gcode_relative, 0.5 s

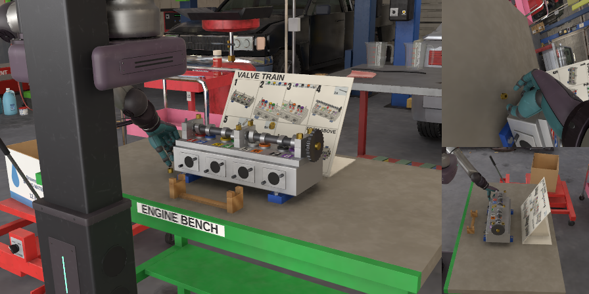R 390 201 40, 20 -34 -92, 86 50 0, 23, tips 15 20 124, 15 73 125, 7 44 74, -10 40 66, -21 39 60. Base. Camera -735 -825 499, 77 57 -27, 59 -81 -3

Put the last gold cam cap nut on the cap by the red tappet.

G91 G1 X-0.1 Y0.9 Z-17.2 A-0.1 B0.0 C1.6 S16.4
M100 (thumb) -0.1 4.1 0.0
M100 (index) 0.1 -5.0 0.0
